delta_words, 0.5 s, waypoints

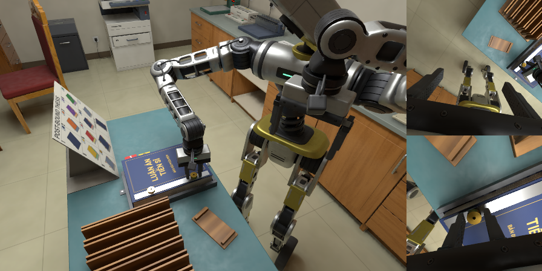R -30 674 588, 0 100 0, -97 0 -23, 35. L 203 322 375, 0 100 0, -77 0 63, 110. Base. Camera 755, 0 64 77, 100 -1 0

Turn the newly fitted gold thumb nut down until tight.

R right 0 ccw 67 L right 0 B500500500
